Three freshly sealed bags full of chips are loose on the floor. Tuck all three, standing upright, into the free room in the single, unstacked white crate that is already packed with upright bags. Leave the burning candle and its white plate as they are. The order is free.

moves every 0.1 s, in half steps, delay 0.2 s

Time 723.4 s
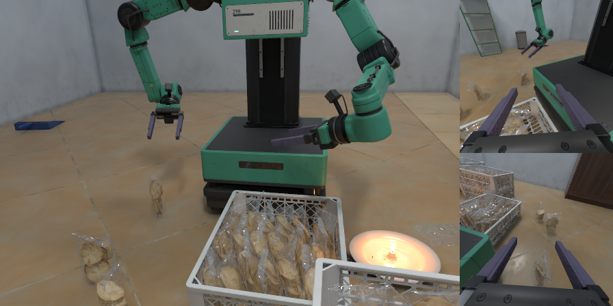C521 R442583516498545411400495500080e421488561 L531571468425529560561496579080e602527497

R500498500
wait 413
R494510500508500500500 L520482509
R486524500516498499500 L539464517
R480534499522496497500 L557448526
R476542499528496497500 L569440530
R474544499532496499500 L573436532
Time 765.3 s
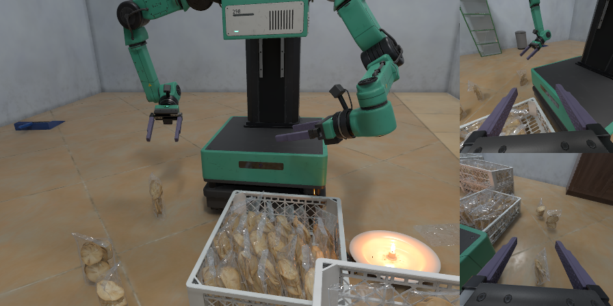C521 R441585515498549413400495500080e420487560 L534569469425529559561496579080e606526500

R474544501532496499500 L573434532
R474542501532496497500 L575434532
R474540503532496497500 L575434532
R478534501526498499500 L575434532e545442539
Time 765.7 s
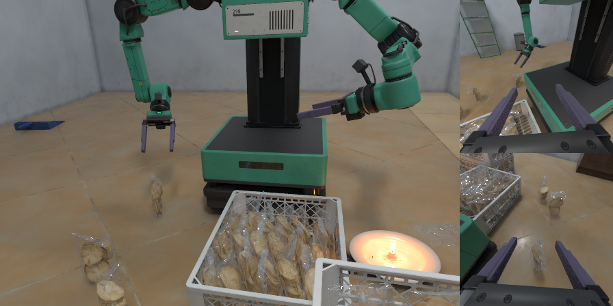C521 R435596515502568426400497495080e419485558 L551555476425530559561496579080e621517508

R482526501520498501500 L573434534e533452545
R490514502512498500500 L575434534e527454543
R496504500 L575434534e521460545
L573434532e508476546
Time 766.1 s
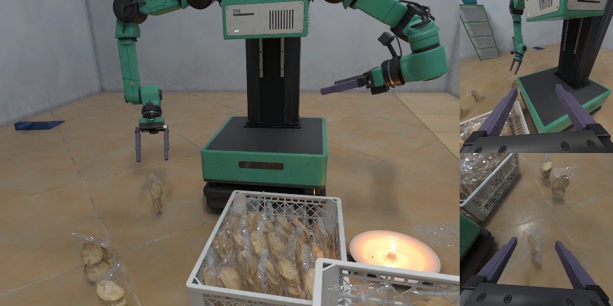C521 R430603515504581441400500493080e419484557 L567541483425530559560496580080e631504517

L571436532e509470540
L563446528e517444525
L545458519e520434511
L522476511e512456502
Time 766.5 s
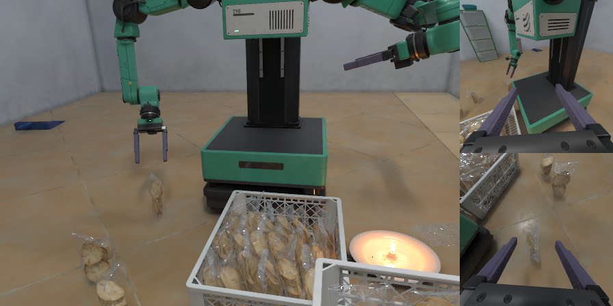C521 R429604515504582442400500492080e419484557 L580528489425530558560496580080e634497528

hold
L502498500
hold
hold
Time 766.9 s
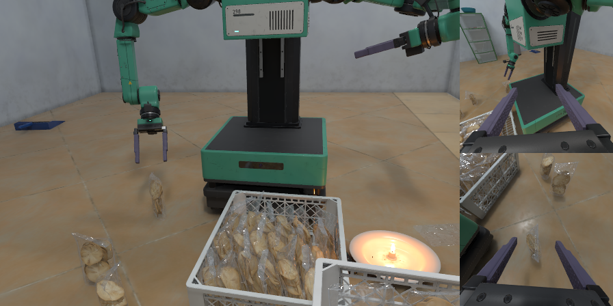C521 R429604515504582442400500492080e419484557 L588521493425529559561496579080e637488530

hold
hold
hold
hold
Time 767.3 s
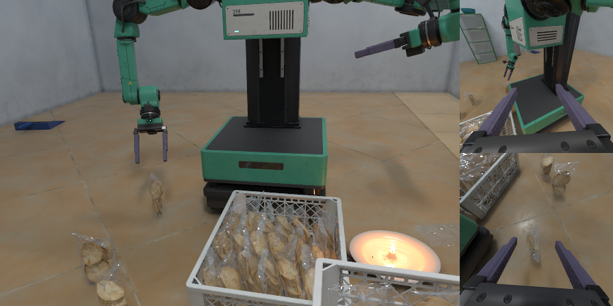C521 R429604515504582443400500492080e419484557 L588521493425529560561496579080e637488529

hold
hold
hold
hold
hold
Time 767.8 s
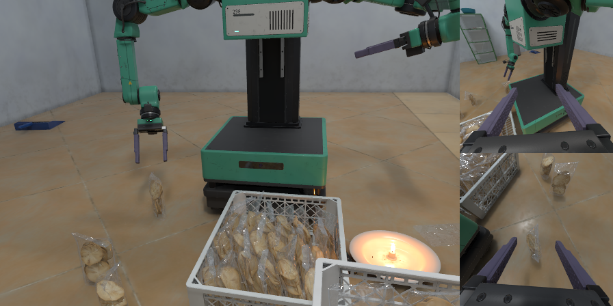C521 R429604515504582443400500492080e419484557 L588521493425529560561496579080e637488529

hold
hold
hold
hold
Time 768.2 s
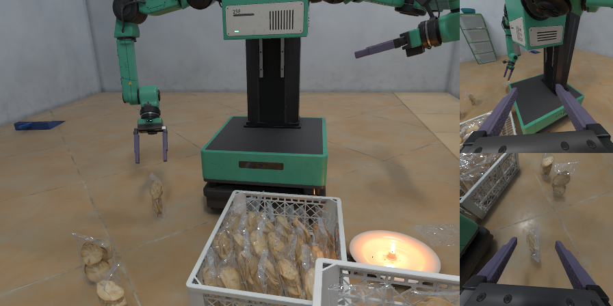C521 R429604515504582443400500492080e419484557 L588521493425529560561496579080e637488529

hold
hold
hold
hold
hold
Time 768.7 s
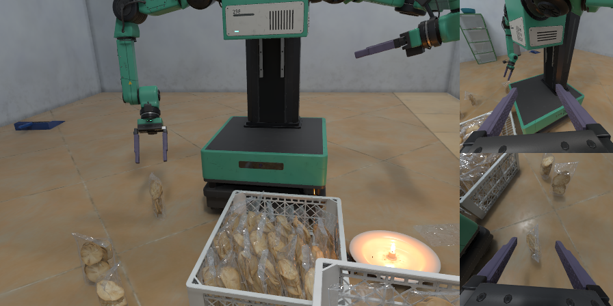C521 R429604515504582443400500492080e419484557 L588521493425529560561496579080e637488529

hold
hold
hold
hold
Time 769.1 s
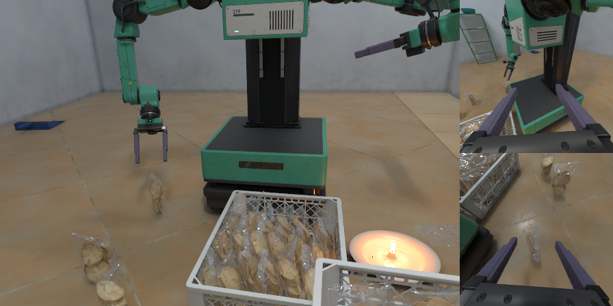C521 R429604515504582443400500492080e419484557 L588521493425529560561496579080e637488529

hold
hold
hold
hold
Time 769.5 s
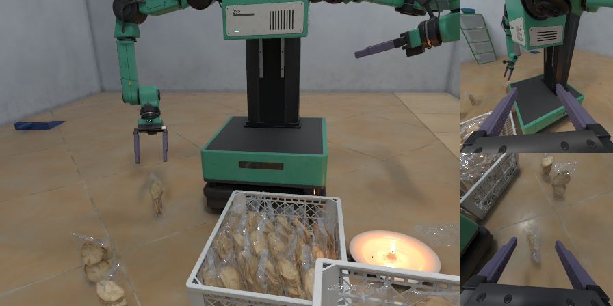C521 R429604515504582443400500492080e419484557 L588521493425529560561496579080e637488529

hold
hold
hold
hold
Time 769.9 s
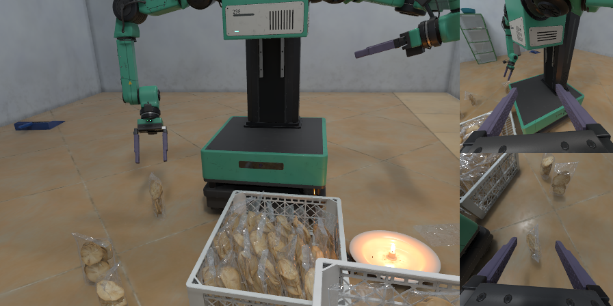C521 R429604515504582443400500492080e419484557 L588521493425529560561496579080e637488529

hold
hold
hold
hold
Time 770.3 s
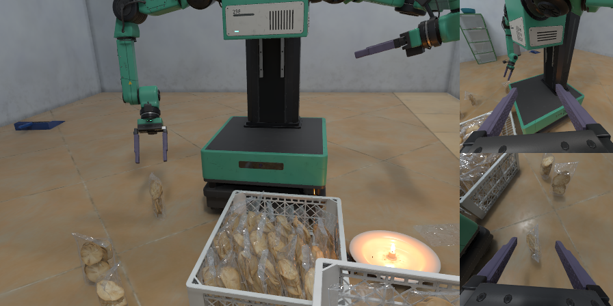C521 R429604515504582443400500492080e419484557 L588521493425529560561496579080e637488529

hold
hold
hold
hold
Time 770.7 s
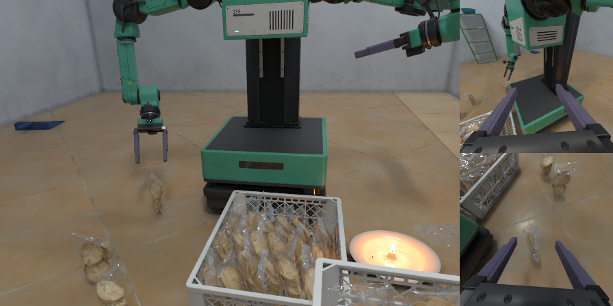C521 R429604515504582443400500492080e419484557 L588521493425529560561496579080e637488529

hold
hold
hold
hold
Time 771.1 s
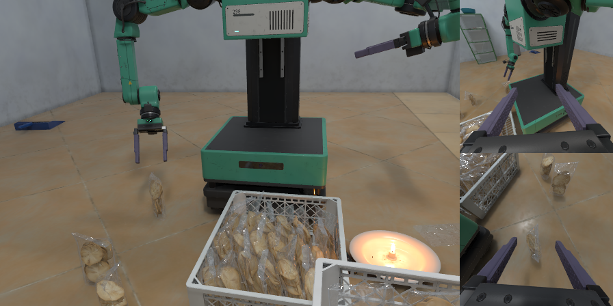C521 R429604515504582443400500492080e419484557 L588521493425529560561496579080e637488529

hold
hold
hold
hold
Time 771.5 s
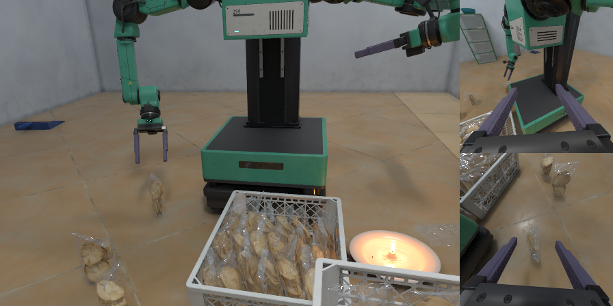C521 R429604515504582443400500492080e419484557 L588521493425529560561496579080e637488529

hold
hold
hold
hold
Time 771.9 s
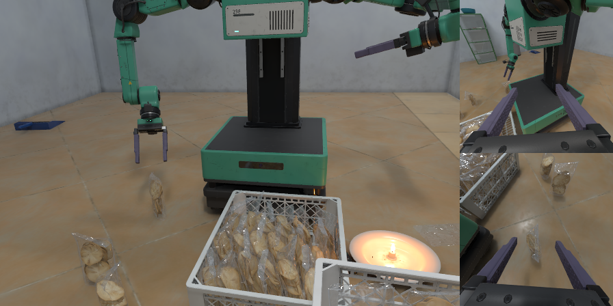C521 R429604515504582443400500492080e419484557 L588521493425529560561496579080e637488529

hold
hold
R500522496
R500546490
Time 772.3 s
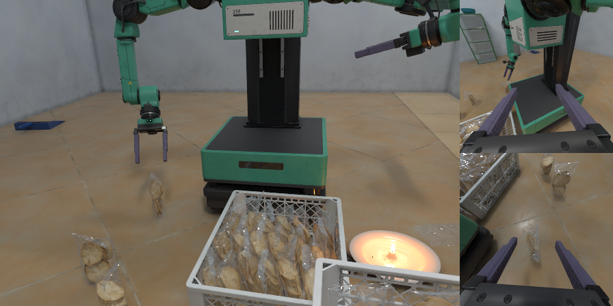C521 R429604515504582443400500492080e419484557 L588521493425529560561496579080e637488529

R500562486
R501568484502500500500
R500558486
R498540490
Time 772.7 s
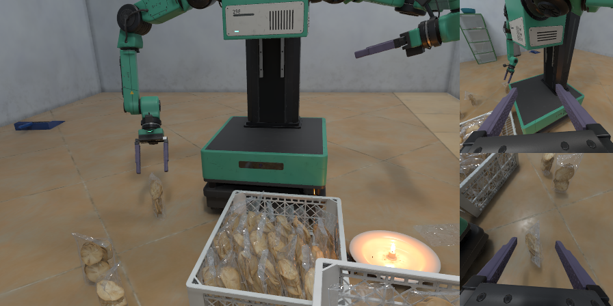C521 R430615513505582442400500492080e421493557 L588521493425529560561496579080e637488529

R498520496
hold
hold
R500498500500500500460
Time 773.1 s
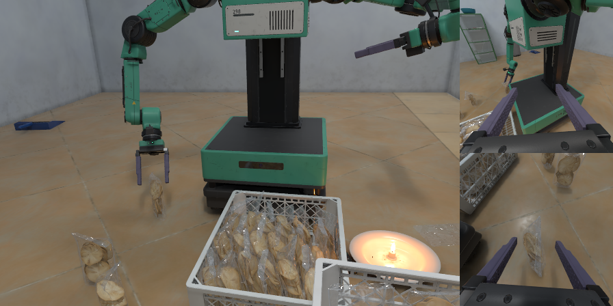C521 R430622511505582443400500492080e424502555 L588521493425529560561496579080e637488529

R500498500500500500460
R500498500500500500460
R500500502500500500460
R500500502500500500490
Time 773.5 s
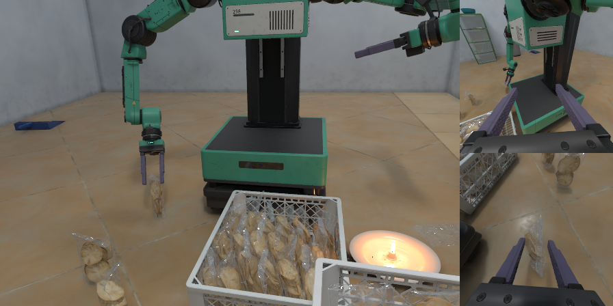C521 R430622511505582443400500492039e424502555 L588521493425529560561496579080e637488529

R500500500500500500495
R500498500500500500495
R500498500500500500490
R500500500500500500472
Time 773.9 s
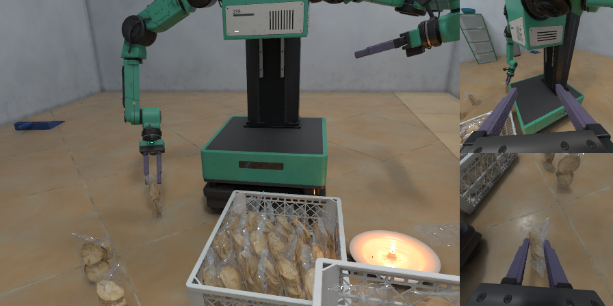C521 R430622511505582443400500492029e424502555 L588521493425529560561496579080e637488529

hold
hold
hold
R500496500
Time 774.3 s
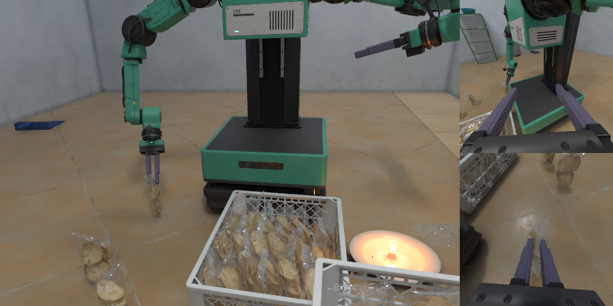C521 R430622511505582443400500492003e424502555 L588521493425529560561496579080e637488529

R500482500
R500468500
R500452500
R500442500
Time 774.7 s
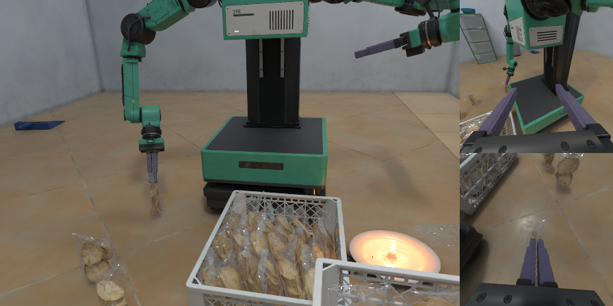C521 R430620511505582443400500492004e423500556 L588521493425529560561496579080e637488529

R502448500498500500500
R502460500
R500476500
hold
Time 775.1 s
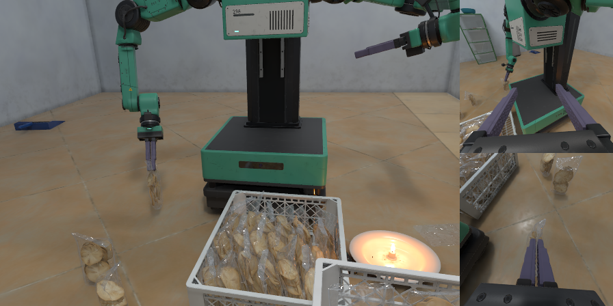C521 R430609511504582443400500492003e420490557 L588521493425529560561496579080e637488529

hold
hold
hold
hold
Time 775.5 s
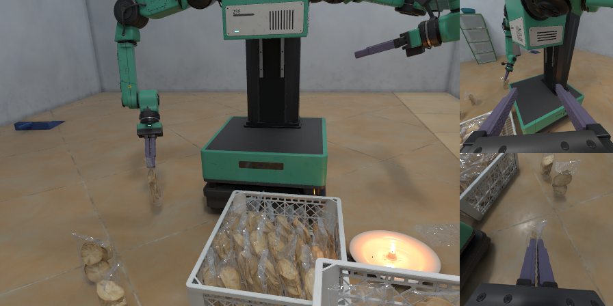C521 R430607511504582443400500492003e419487557 L588521493425529560561496579080e637488529

hold
R515488480500496498500
R531476459502490498500
R546466439502486498500
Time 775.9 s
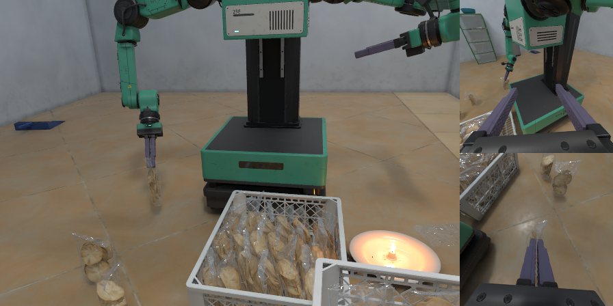C521 R430607511505582443400500492003e419487557 L588521493425529560561496579080e637488529

R552462434502484496500
R540472451502488496500
R521484477502494498500
R510490486500496500500
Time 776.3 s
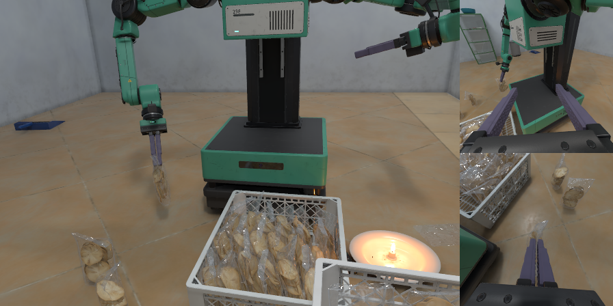C521 R438601500511583445401502483003e419484555 L588521493425529560561496579080e637488529

R510492488500496500500
R510494488500496498500
R510492488
R512492488500498498500
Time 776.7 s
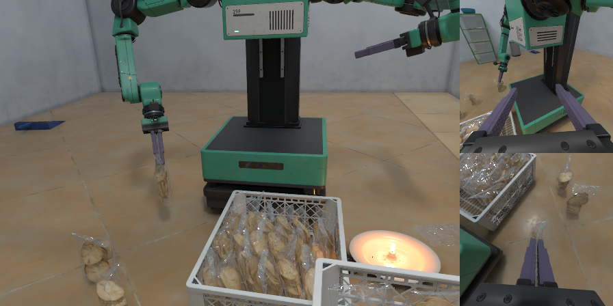C521 R442598496514583446402503479003e418484555 L588521493425529560561496579080e637488529

R512492488500496498500
R510492488500496500500
R508492488
R510492486500498500500e496496492
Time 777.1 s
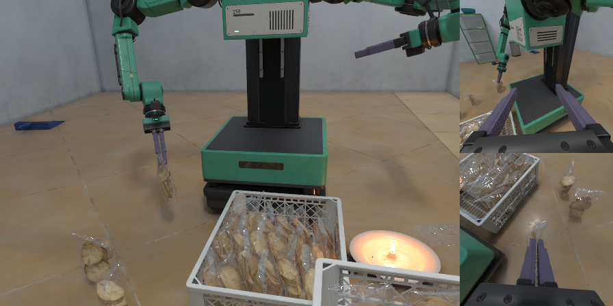C521 R445597492516583446403504477004e418484554 L588521493425529560561496579080e637488529

R510492488500496500500e498498494 Le500502500
R510492488500496498500e496500494
R512492486502496498500e496502494
R508490486502496498500
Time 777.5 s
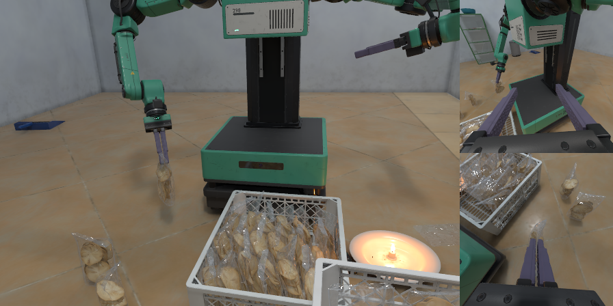C521 R447595490517583447403503475003e418483553 L588522493425529560561496579080e637488529

R508492488502496498500
R508492488500494496500
R508492486e496500494 Le502508502
R506492486500494498500
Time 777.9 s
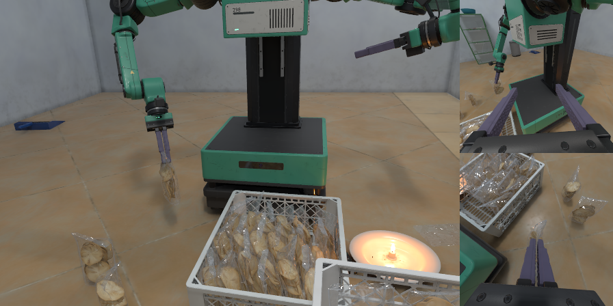C521 R449594487518584448404504473003e418483552 L588521493425529560561496579080e637487529

R508492488e496500494
R508490488502496496500e496500494
R512492488502496496500
R512492488500494496500e496502494
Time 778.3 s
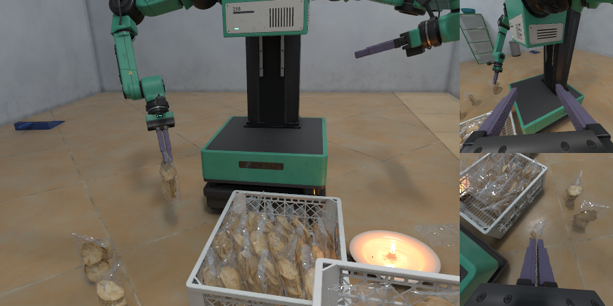C521 R451592484519584449405504471003e418483551 L588521493425529560561496579080e637487529

R515488480500494498500
R529474457500490496500
R550462436502484496500e497510466
R560456428504480496500e495476412 Le502500502
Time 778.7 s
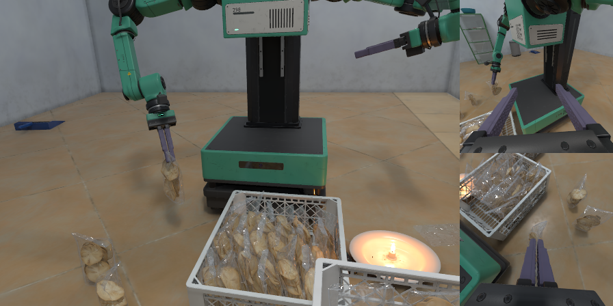C521 R454590480522584451406506467003e418484550 L588521493425529560561496579080e637488529

R564454430504480498500e499476412
R570446428504476498500e505484418
R576450442506478498500e510500436
R587458463504478496500
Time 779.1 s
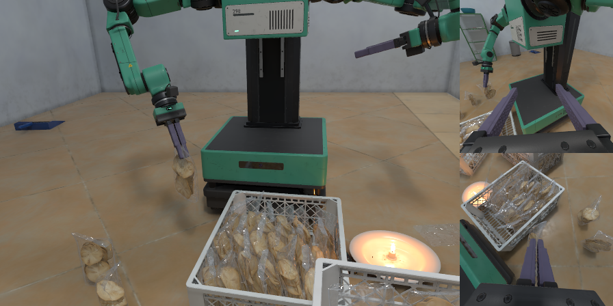C521 R468581465531584456412509454003e418483537 L588521493425529560561496579080e637488529

R595464477502478498500
R600478491504478498500
R604492505504478496500
R606498515504480496500
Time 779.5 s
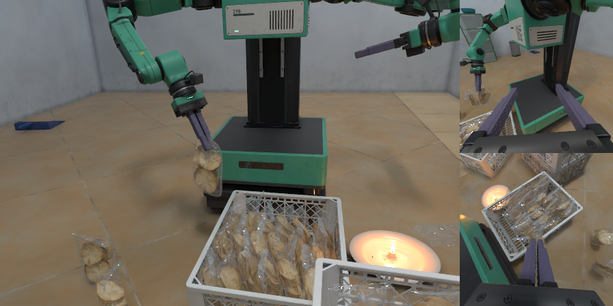C521 R484574458538585465419512442003e420483524 L588521493425529560561496579080e637488529

R603498523504480498500
R593498529504482498500e540506441
R581498533504486498500
R569498536502488498500
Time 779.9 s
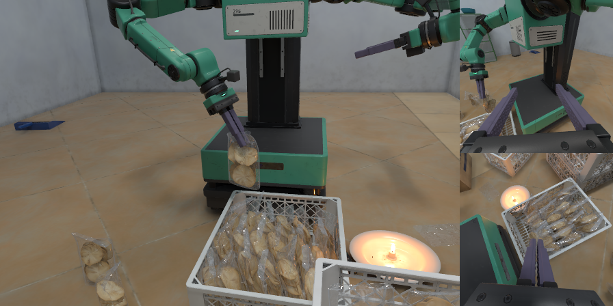C521 R510573462545586476431516429003e428485509 L588521493425529560561496579080e637488529

R555498540502492498500
R541500535502494500500
R529500527500496500500
R515498517
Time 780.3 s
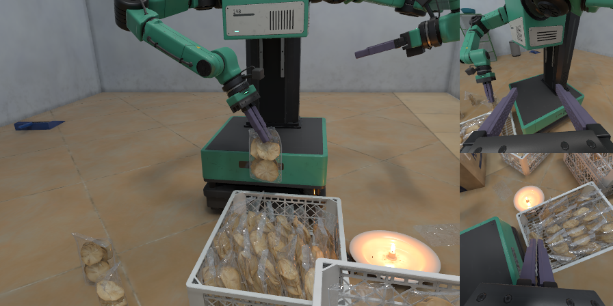C521 R523573470548586481437518425003e434487501 L588521493425529560561496579080e637488529

R504498506
hold
hold
hold
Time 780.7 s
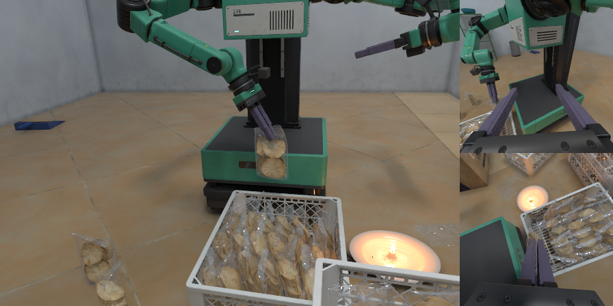C521 R526573472548586481438518424003e436488499 L588521493425529560561496579080e637488529

R500498500
hold
hold
hold
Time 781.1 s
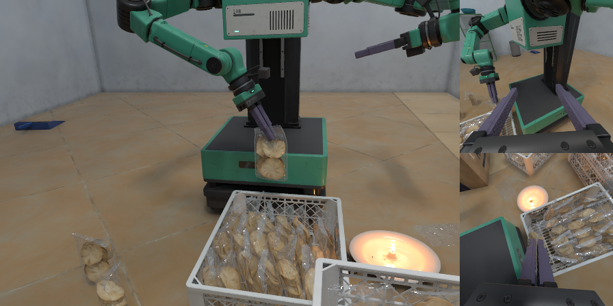C521 R526573472548586481438518424003e436488499 L588521493425529560561496579080e637488529

hold
hold
hold
hold
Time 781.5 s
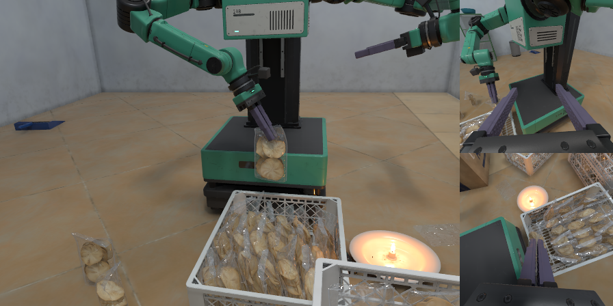C521 R526573472548586481438518424003e436488499 L588521493425529560561496579080e637488529

hold
hold
hold
hold
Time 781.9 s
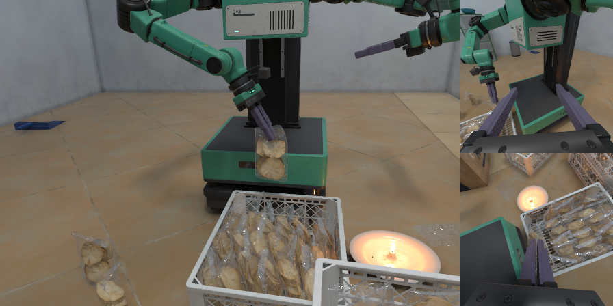C521 R526573472548586481438518424003e436488499 L588521493425529560561496579080e637488529

hold
hold
hold
hold
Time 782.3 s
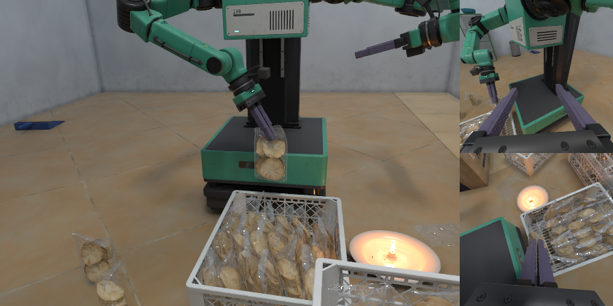C521 R526573472548586481438518424003e436488499 L588521493425529560561496579080e637488529

hold
hold
hold
hold
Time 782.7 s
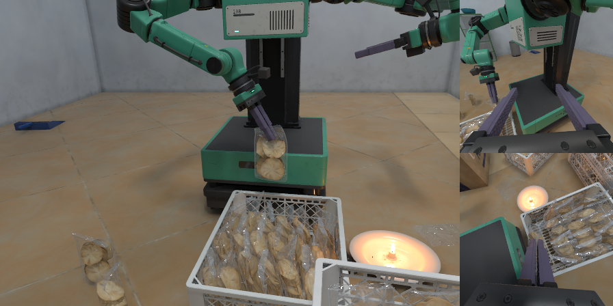C521 R526573472548586481438518424003e436488499 L588521493425529560561496579080e637488529

hold
hold
hold
hold
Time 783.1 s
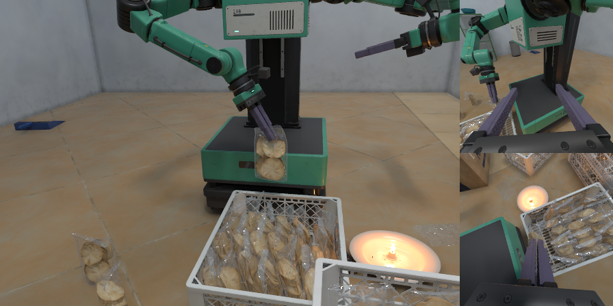C521 R526573472548586481438518424003e436488499 L588521493425529560561496579080e637488529

hold
hold
hold
hold
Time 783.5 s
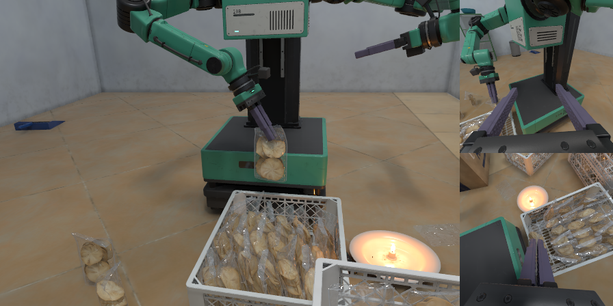C521 R526573472548586481438518424003e436488499 L588521493425529560561496579080e637488529

hold
hold
hold
hold
